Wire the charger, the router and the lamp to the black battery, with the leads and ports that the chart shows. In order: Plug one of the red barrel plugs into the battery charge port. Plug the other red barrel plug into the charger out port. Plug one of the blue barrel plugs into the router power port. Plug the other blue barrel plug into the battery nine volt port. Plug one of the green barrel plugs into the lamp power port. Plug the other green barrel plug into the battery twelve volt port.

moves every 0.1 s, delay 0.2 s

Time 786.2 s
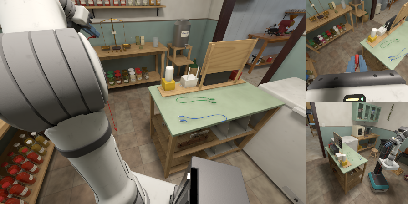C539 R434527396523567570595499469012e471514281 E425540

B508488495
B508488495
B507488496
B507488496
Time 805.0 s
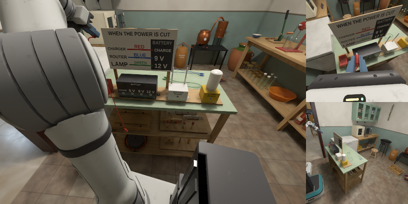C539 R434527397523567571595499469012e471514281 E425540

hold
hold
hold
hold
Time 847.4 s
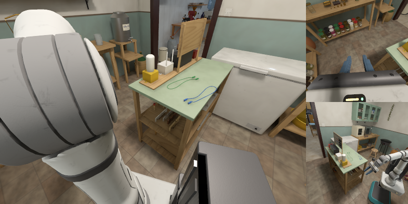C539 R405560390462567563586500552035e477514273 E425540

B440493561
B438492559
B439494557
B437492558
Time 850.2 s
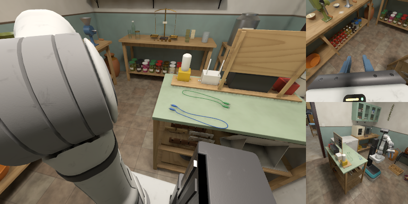C539 R405559390462567564586500552035e476514273 E425540

R500500500 B467489527
B470489525
B472489522
B474489518
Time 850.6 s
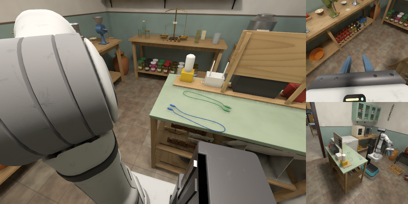C539 R406559390462567563586500552035e476514273 E425540

B476489516
R500500500 B479489513
B481489508
B484489506
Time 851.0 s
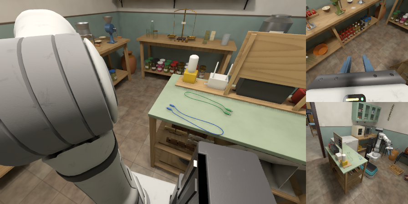C539 R406559390462567564586500552035e476514273 E425540

B486489504
B488489504
B491489502
B493489502
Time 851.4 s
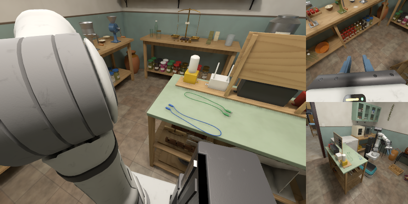C539 R406559390462567564586500552035e476514273 E425540

hold
hold
hold
hold
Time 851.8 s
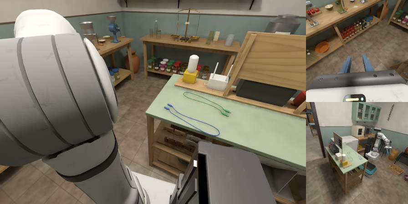C539 R406559390462567563586500552035e476514273 E425540

hold
hold
R511504500499499498500 B500500500
R524509499498499495500
R536514499497499493500
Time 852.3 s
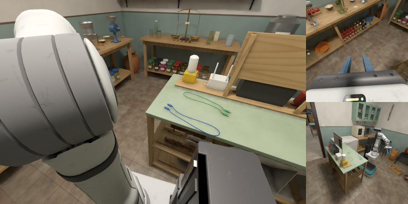C539 R406560390462567563585500552035e476514273 E425540

R545517498496498492500
R550519499496497492500
R550520499496497492500
R550521499495498493500
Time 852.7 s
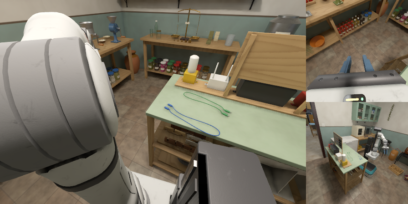C539 R423566390467574559583493555035e478514269 E425540

R550521498494498494500
R551520498494498495500
R551520498495498496500
R550521499495498497500
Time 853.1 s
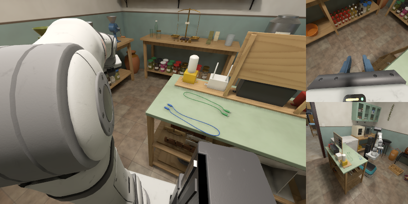C539 R445575390472581552580490559035e477514268 E425540

R549521499495498498500
R549521500496497499500
R549521499496497500500
R548522499497497501500
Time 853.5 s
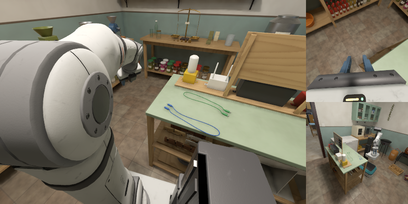C539 R467584389472585545578492563035e476514273 E425540

R548522500498497502500
R548521500499497503500
R547522501500497504500
R546522501501497505500
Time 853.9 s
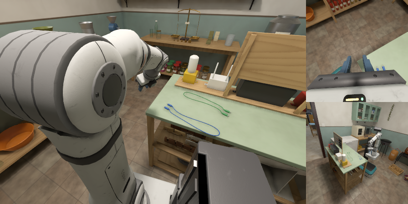C539 R488593390467585541574497567035e479514283 E425540

R546523501502496505500
R545524501504496505500
R544525502506496505500
R541526503506496505500
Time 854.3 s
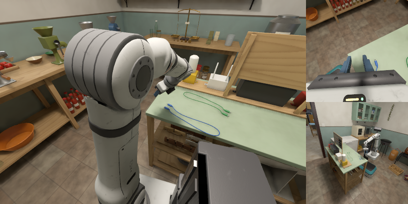C539 R508603390458581540570501571035e490517296 E425540

R536527504506496505500
R523525504506496505500
R511520503504496504500
R504511502
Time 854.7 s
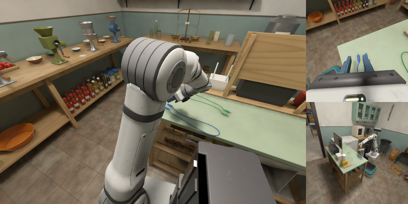C539 R524614392448573545566500575035e504523306 E425540

hold
hold
hold
hold
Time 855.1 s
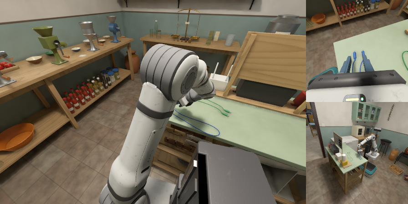C539 R526618393445571545564500577035e507525308 E425540

R495507502500499500500
R489515504500498500500
R486521506500497500500
R486521506500497500500
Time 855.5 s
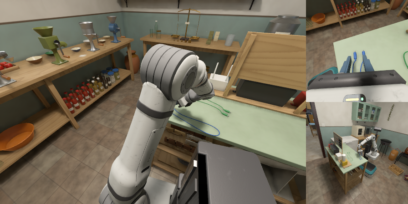C539 R524622393445571544563500578035e507526310 E425540

R489518504500498500500
R492513503
R495510502
R497509502
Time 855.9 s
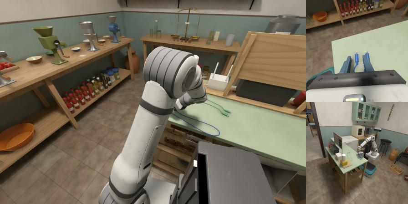C539 R519629395443571542560500580035e508528314 E425540

R498508502500499500500
R498507502
R498505501
hold
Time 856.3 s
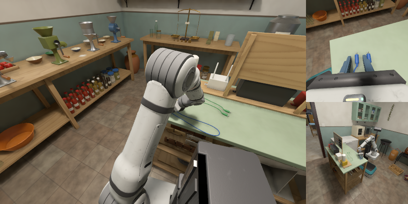C539 R518633396443571542559500580035e509529316 E425540

R499502500500500500466
hold
hold
hold
hold
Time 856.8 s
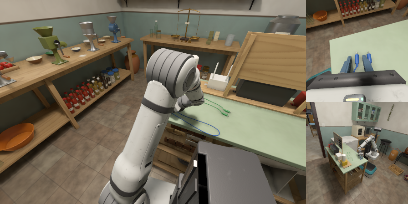C539 R518633396443570542559500581028e509529317 E425540

hold
hold
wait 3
R500490502502501498500
R500476502504501496500
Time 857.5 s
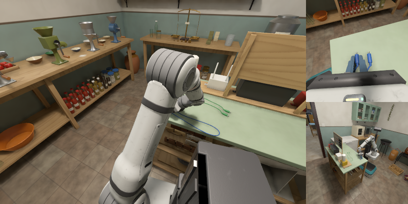C539 R518633396443570542559500581012e509529317 E425540

R500460501504502495500
R501451501502504494500
R502447501500506494500
R502447501499508495500
